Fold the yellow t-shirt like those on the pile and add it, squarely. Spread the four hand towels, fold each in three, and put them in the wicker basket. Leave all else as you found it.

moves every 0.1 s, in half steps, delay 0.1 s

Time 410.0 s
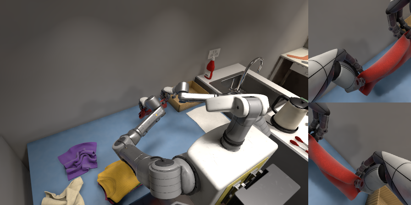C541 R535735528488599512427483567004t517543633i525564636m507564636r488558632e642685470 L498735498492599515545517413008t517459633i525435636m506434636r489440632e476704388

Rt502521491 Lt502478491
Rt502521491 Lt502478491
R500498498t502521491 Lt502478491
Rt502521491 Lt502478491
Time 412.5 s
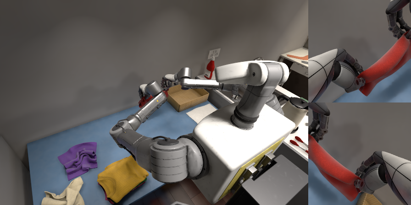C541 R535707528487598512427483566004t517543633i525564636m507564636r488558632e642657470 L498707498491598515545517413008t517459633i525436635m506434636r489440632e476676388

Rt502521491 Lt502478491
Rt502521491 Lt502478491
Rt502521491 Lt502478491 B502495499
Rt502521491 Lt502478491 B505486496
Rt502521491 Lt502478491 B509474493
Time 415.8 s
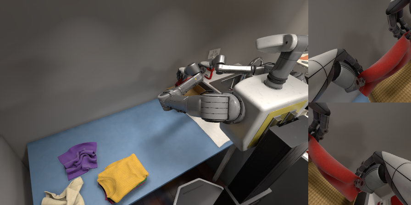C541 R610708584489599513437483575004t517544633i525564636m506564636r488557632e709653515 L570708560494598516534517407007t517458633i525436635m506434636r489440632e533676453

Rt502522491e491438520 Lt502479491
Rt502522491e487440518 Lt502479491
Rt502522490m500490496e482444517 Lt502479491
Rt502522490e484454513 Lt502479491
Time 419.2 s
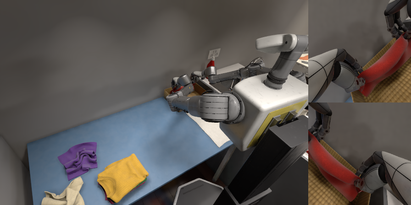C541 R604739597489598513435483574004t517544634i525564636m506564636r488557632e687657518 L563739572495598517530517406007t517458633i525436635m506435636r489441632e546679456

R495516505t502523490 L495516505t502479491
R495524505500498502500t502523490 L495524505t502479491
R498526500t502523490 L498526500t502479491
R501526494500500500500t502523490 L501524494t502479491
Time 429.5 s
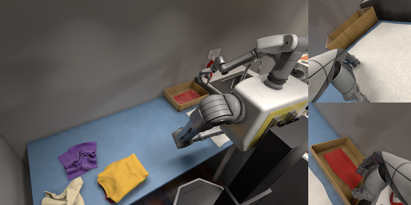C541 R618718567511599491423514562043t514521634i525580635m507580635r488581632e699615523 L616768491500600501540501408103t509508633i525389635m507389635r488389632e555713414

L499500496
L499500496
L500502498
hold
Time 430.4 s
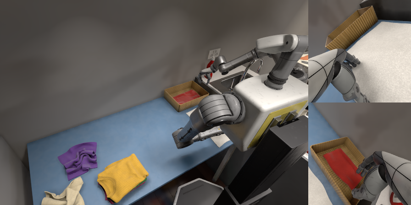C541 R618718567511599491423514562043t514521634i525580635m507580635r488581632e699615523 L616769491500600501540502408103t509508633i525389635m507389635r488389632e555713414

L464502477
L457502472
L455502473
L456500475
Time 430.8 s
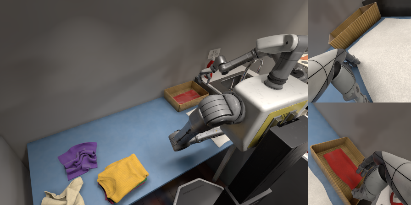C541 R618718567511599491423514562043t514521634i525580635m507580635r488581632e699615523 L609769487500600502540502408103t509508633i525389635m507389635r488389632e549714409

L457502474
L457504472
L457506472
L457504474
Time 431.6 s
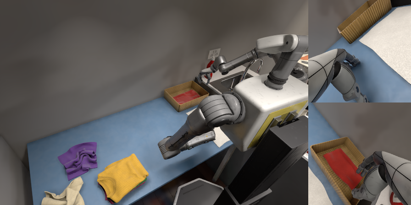C541 R618718567511599491423514562043t514521634i525580635m507580635r488581632e699615523 L590770476500600502540502408104t509508633i525389635m507388635r488389632e532712394

L455504471
L455504471
L455504473m499502501
L455504473m499502501
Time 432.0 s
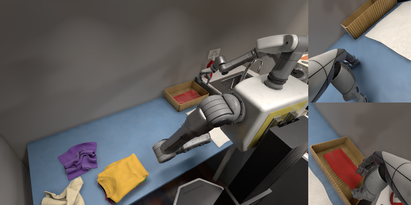C541 R618718567511599491423514562043t514521634i525580635m507580635r488581632e699616523 L582770471500600502540502408103t509508633i525389635m507389635r488389632e526710389

L455504471
L455506471
L455504473498500500500
L453504473t500499500m498503501
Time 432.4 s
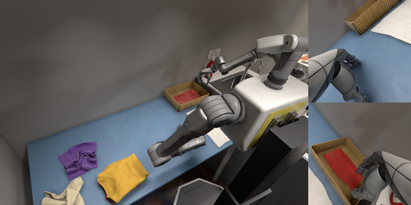C541 R618718567511599491423514562043t514521634i525580635m507580635r488581632e699615523 L573770466499600502540502408103t509508633i525389635m507389635r488389632e520707381

L455504473t500498500
L455506471t500497500
L455506471t500497501m499502501
L455504471
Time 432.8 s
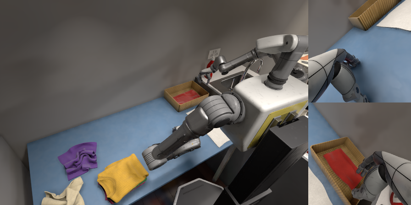C541 R618718567511599491423514562043t514521634i525580635m507580635r488581632e699615523 L563770460499600502540503408101t509506633i525389635m506389635r488389632e512702373

L455506471
L453506471
L455506471
L455506473
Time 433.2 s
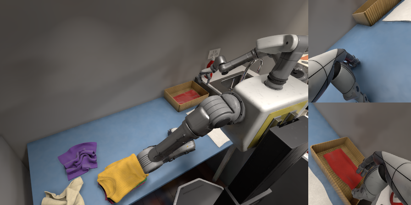C541 R618718567511599491423514562043t514521634i525580635m507580635r488581632e699616523 L555770455499600502540502408100t509505634i525389635m506390636r488389632e508698368

L455504473t500499500
L455504471
L455506471
L455506471
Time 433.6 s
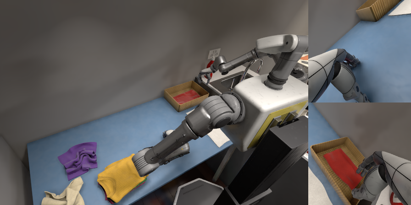C541 R618718567511599491423514562043t514521634i525580635m507580635r488581632e699616523 L546770450499600502540502408099t510505634i525389635m506390636r488389632e503692361

L455506471m500501500
L459504474
L468504479
L480504487
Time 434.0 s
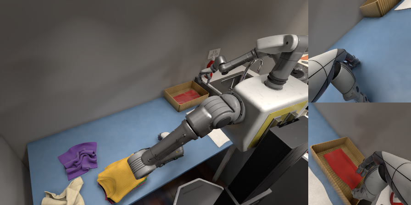C541 R618718567511599491423514562043t514521634i525580635m507580635r488581632e699616523 L537770445499600502540502408099t510505634i525389635m507390635r488389632e499686355

hold
L497504496
Lm499500500
hold
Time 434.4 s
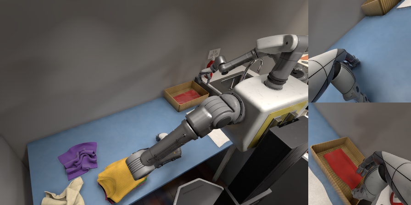C541 R618718567511599491423514562043t514521634i525580635m507580635r488581632e699616523 L535770443499600502540502408099t510505634i525389635m507390635r488389632e498684354

L504496499
L511482502
L522468509t500501500
L533458515t500503500e498506525
R502498498 L544462521t499503500m501500500e505518532
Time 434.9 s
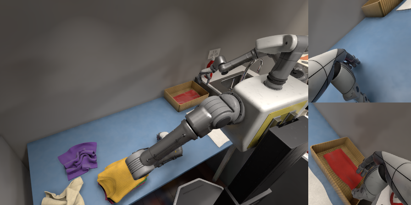C541 R618718567511599491423514562043t514521634i525580635m507580635r488581632e699615523 L537767444499600501540502408099t510505634i525389635m506390635r488389632e497684354

L551476526t500502500e518532538
L558488533t500501500e529542542
L569494538e538550551
L578496542e547556557
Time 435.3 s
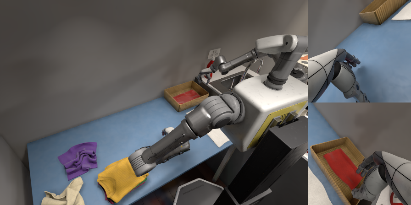C541 R618718567511599491423514562043t514521634i525580635m507580635r488581632e699615523 L547761450499600501540502408103t509508634i525389635m507390635r488389632e501690361

L582498546e557558564
L589496551e564556569
L593498552e570554574
L596496554e575548575
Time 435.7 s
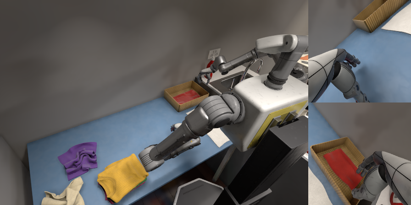C541 R618718567511599491423514562043t514521634i525580635m507580635r488581632e699615523 L566761462499600501540501408103t509508634i525389635m507390635r488389632e516705378

L596498554e579542577
L596496554e581534576
L593498552e580526572
L589496551e580520568
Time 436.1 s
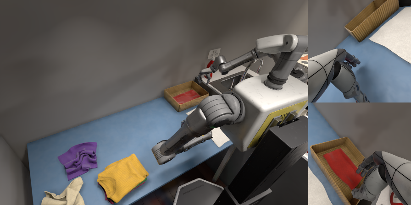C541 R618718567511599491423514562043t514521634i525580635m507580635r488581632e699615523 L584761472499600501540501408103t509508634i525389635m507390635r488389632e529711389

L584498547e575514563
L576498543e570508556
L569498538e562502549
L560500533e555500542
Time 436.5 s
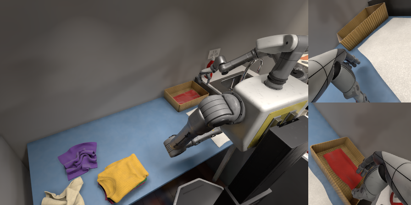C541 R618718567511599491423514562043t514521634i525580635m507580635r488581632e699615523 L602761483499600501540501408103t509508634i525389635m507390635r488389632e545715402

L555508528e552500536
L546516523e545498529
L537522516e536498521
L524526510e525498514
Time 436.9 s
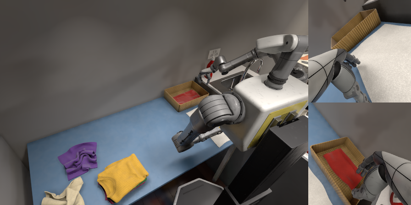C541 R618718567511599491423514562043t514521634i525580635m507580635r488581632e699615523 L614763490499600501540501408103t509508634i525389635m507390635r488389632e556715410

L511526502
L502520500
L500516498
L500510498
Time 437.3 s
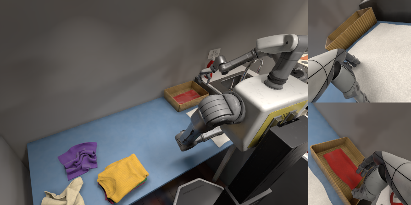C541 R618718567511599491423514562043t514521634i525580635m507580635r488581632e699615523 L618768492499600501540501408103t509508634i525389635m507390635r488389632e560715411

hold
hold
Li500501500m500499500
hold
L497502496
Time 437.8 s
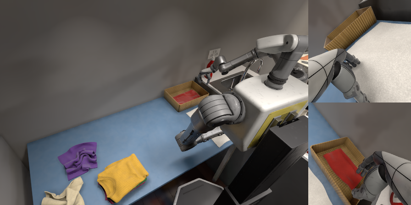C541 R618718567511599491423514562043t514521634i525580635m507580635r488581632e699615523 L618769492499600501540502408103t509509634i525389635m507390635r488389632e560715411

hold
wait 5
L497498496
L493498495i499500500
L486502490
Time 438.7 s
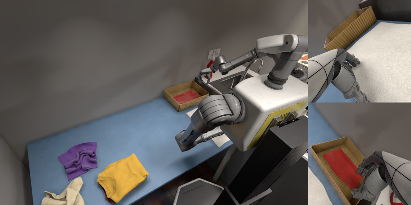C541 R618718567511599491423514562043t514521634i525580635m507580635r488581632e699615523 L618769491499600501540501408103t509508634i525390635m507389635r488389632e560715411

L475502484i500500501
L464502477
L457504474m499500501
L455504473
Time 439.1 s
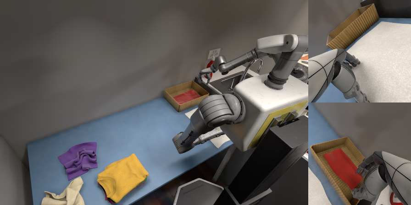C541 R618718567511599491423514562043t514521634i525580635m507580635r488581632e699615523 L611769488499600501540502408103t509508634i525390636m507389635r488389632e554715406

L455504473
L455504473
L456504475
L455504473i500499499m499501500
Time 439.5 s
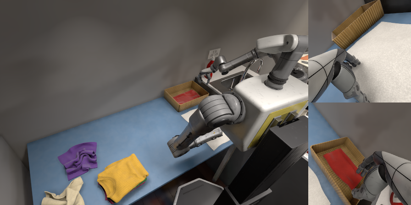C541 R618718567511599491423514562043t514521634i525580635m507580635r488581632e699615523 L604769483499600502540502408103t509508634i525390636m507389636r488389632e548716402

L455504473i500498499
L455504473
L455504473
L457504472i500496498m499500500
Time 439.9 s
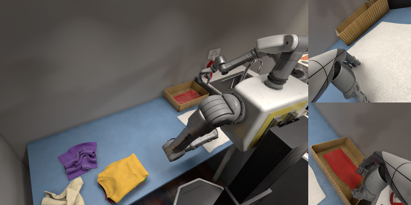C541 R618718567511599491423514562043t514521634i525580635m507580635r488581632e699615523 L595769478499600502540502408102t509509633i525392636m507389636r488389632e541715395

L455504473i500495498
L455504473i500495497
L455504473i500494497
L455504473t500499500i501493497
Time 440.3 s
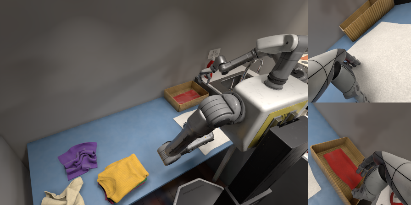C541 R618718567511599491423514562043t514521634i525580635m507580635r488581632e699615523 L586769473499600502540502408102t509509633i524391636m506389635r488389632e532713387

L455504473i501492496
L455504473i501492496
L455504471i501492496m499501500
L455504473i501492496
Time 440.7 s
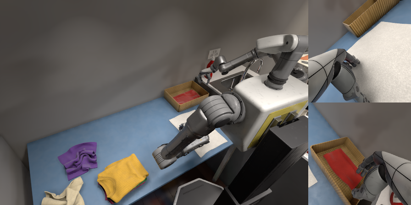C541 R618718567511599491423514562043t514521634i525580635m507580635r488581632e699615523 L578769468499600501540502408104t509508633i525388635m506388635r488389632e527711382

L455504473i501494497
L457504472i500501500
L457504472t500499500i500504501
L455504473t500498500m499502500
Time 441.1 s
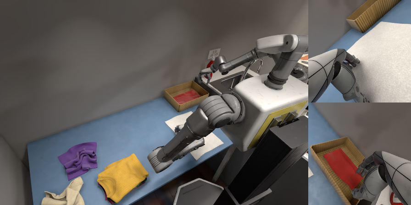C541 R618718567511599491423514562043t514521634i525580635m507580635r488581632e699615523 L570769463499600501540501408104t509508633i525388635m506389635r488389632e521708375

L455504473
L455504473500498500500i499498499
L457504472t500498501m500500501
L455504473i499496499
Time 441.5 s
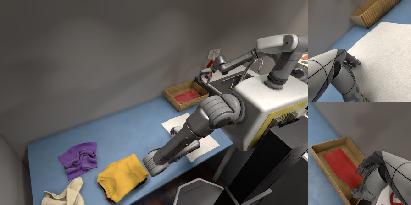C541 R618718567511599491423514562043t514521634i525580635m507580635r488581632e699615523 L561769458499600502540502408100t509507633i525392636m506390635r488389632e515704368

L455504473t500497501
L455504473i500496498
L457504472
L457504472t500498500i500499499
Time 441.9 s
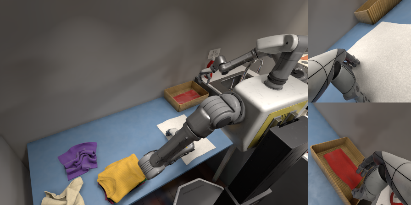C541 R618718567511599491423514562043t514521634i525580635m507580635r488581632e699615523 L552769453500600502540502409100t509506634i524390635m506390636r488389632e510699362

L455504473i500497498
L455504473i501495497
L457504472i501494497m499500500
L457504472i501493496m500499500
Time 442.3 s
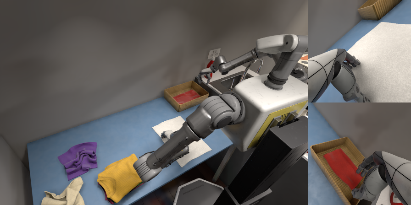C541 R618718567511599491423514562043t514521634i525580635m507580635r488581632e699615523 L543769448499600502540502409099t510505634i525391636m506390636r488389632e506693356

L462504476i500492496
L469504481i500496498
L479504485i500502501m500501500
Li500506503m499502500
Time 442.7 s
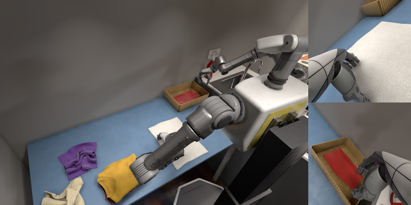C541 R618718567511599491423514562043t514521634i525580635m507580635r488581632e699615523 L537769444500600501541501409103t510505634i525383632m507388635r488389632e502688351

hold
hold
hold
R489502483 L498490498i500502501m499503501r500501500
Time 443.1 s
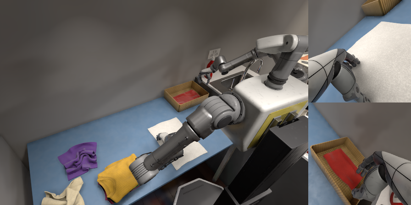C541 R618718567511599491423514562043t514521634i525580635m507580635r488581632e699615523 L536769443500600501541501409100t510505634i525388635m507389635r488389632e502687350

R476506465502502502500 L498476498t500499501i500504501
R461512445502506502500 L496464503502502502500t500501500i500503500m500503500r500502500
R453518434503508504500 L497460507t500499500i499500500m501501500r500501500e481482509
R446522428503508504500 L493462509i500502499m501503499r500504500
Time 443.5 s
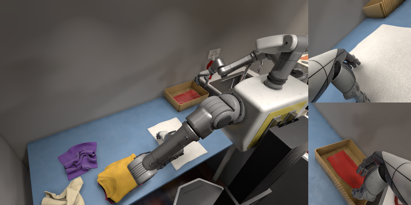C541 R612720559510599492424513564043t514521634i525580635m507580635r488581632e699620523 L535764444499600502540502408096t510505634i525393636m506392636r488390632e500686350

R444526428505508503500 L492468513t500498500i500502500m500501500r500506500
R442528428505510505500e468554503 L485474521t500489501i500508501m500503500
R442530428503510506500e460554502 L480476529500498500500t500499500i500500499r501500500
R440532428503508504500e455562499 L476478538500496500500t500498499i500503499m500505500r500502500
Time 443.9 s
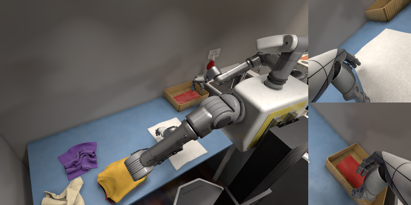C541 R600725544507600494429509570043t514521634i525580635m507580635r488581632e695631523 L533758448499600502540502408087t510498635i525396636m506394635r488396632e497682352

R440536428503508504500e451568496 L472480543500496500500t500501499i500503499m500505500r500504500
R441538432505510503500e446568492 L471482547500496500500i500506500m500505500r500504500
R443540434505510503500e442568489 L471486547500494500500t501496500i500507500m500505500r500505500
R443542434505510503500e439568483 L471490545t501496500i500506500m500505500r500504500
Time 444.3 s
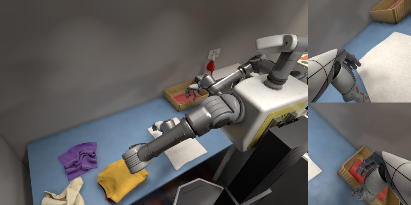C541 R587733530504600496434506575043t514521634i525580635m507580635r488581632e685644522 L526754457499600502543502410082t511499634i525401635m506400635r489399632e494681359

R443546436505510505500e438572477 L472496543500496502500t501494500i500506500m500506500r500505500
R441552436505512505500e433572472 L471504545502494502500t501493500i500506500m500505500r500507500
R441558436507512505500 L471510545502494502500i500506500m500506500r500509500
R444560440507512505500 L472516543502494502500t501493500i500506500m500505500r500511500
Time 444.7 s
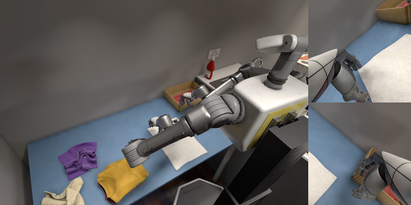C541 R574744517501600499440502580043t514521634i525580635m507580635r488581632e672659518 L520755467499600502547502412068t512491634i525409635m506407635r489406632e492681366

R449560445507510505500 L476518540502496502500i500505500m500505500r500505500
R463556457505508503500e451554459 L481520531502496502500t501496500i500505500m500505500r500505500
R477552471502506502500e462540467 L488520524t501496500i500505500m500505500r500504500
R489546483502504502500e478532473 L494522513t501496500i500504500m500505500
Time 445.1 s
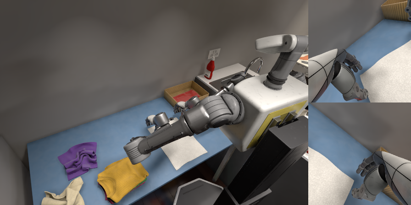C541 R564756507499600503446497584043t514521634i525580635m507580635r488581632e659674509 L514759475498600503549503413055t513486634i525415635m506413635r489415632e494684372

R496540490e486528476 L497522509t501496500i500503500m500505500r500503500
R497534494e489522480 L499524506t501496500
R499532496500502500500e489518483 L499524504i500502500m500501500
R501526496 L500522502t501489498i500507499m500503499
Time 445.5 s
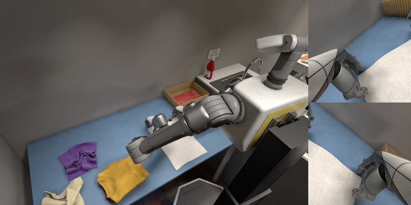C541 R562765505499600503447497585043t514521634i525580635m507580635r488581632e656679504 L513765477498600503549504413046t513481634i525419635m506419635r489418632e496687375

R502516498 L502516500t500499500i501500500m500501500
Lt500495500i500502500m500502500
L502500498t499504501i500496501m500499500
Lm500499500
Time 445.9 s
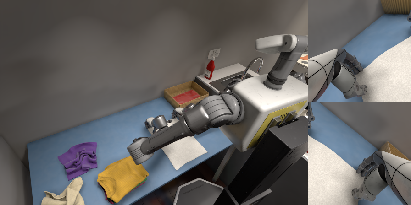C541 R562768505499600503448497585043t514521634i525580635m507580635r488581632e655682502 L513768477498600503549504413039t514476634i525421635m506420635r489418632e497689375

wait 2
Lt500501500
R504500499 L504498499
R505500503 L506498501
R505500503
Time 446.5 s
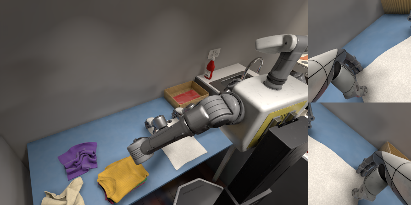C541 R562768505499600503447497585043t514521634i525580635m507580635r488581632e655682502 L513768477498600503549504413044t514479634i525419636m506419635r489418632e497689375

hold
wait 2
R504500499 L502500500
R504502499 L502502500
hold
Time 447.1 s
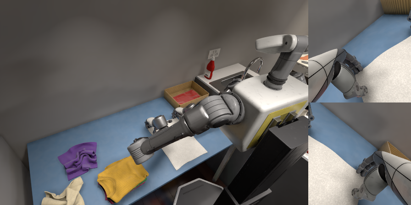C541 R562769505499600503448497585043t514521634i525580635m507580635r488581632e655682502 L513768477498600503549504413044t514479634i525419636m506419635r489418632e498689375

R502502500t500499500 L502500498
L502502500
L502504500
R502504498m500501500 L502504500
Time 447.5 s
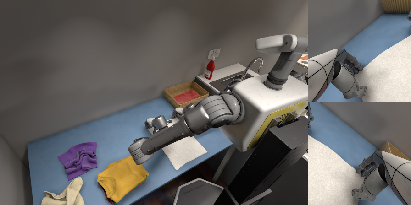C541 R562769505499600503448497585043t514521634i525580635m507580635r488581632e655682502 L513769477498600503549504413044t514479634i525419636m506419635r489418632e498689375

hold
hold
R502502500t500501500i500498500m500498500r501498500 L502504500t500499500i500502500m500502500r500503500
Rt500506500i499497500m500499500r501495500 Lt500495500i500504500m500501500r500505500
Rt501515497i499492499m500496499r500495500 Lt501484497i499509498m500504499r500506500
